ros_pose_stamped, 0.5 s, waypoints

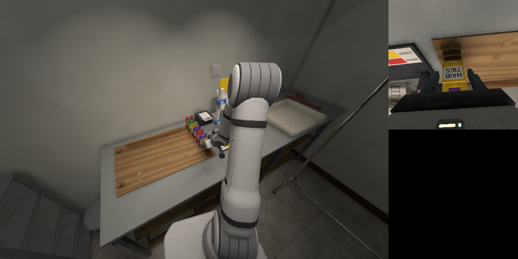R 537 -97 78, 56 12 -82, -21 98 0, 69. Base. Head -14 41. Camera 5 129 715, 73 -18 -66, -24 -97 0
pose: {position: {x: 0.5371, y: -0.0968, z: 0.0783}, orientation: {x: -0.100, y: 0.948, z: 0.033, w: 0.299}}
gripper: {position: 0.0691}
base: {forward: 0.0000, left: 0.0000, turn_left: 0.000}
head: {pan: -0.247, tilt: 0.721}

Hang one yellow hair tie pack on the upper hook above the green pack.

pose: {position: {x: 0.5467, y: -0.0945, z: 0.0629}, orientation: {x: -0.098, y: 0.947, z: 0.036, w: 0.303}}
gripper: {position: 0.0678}
base: {forward: 0.0006, left: 0.0000, turn_left: -0.001}
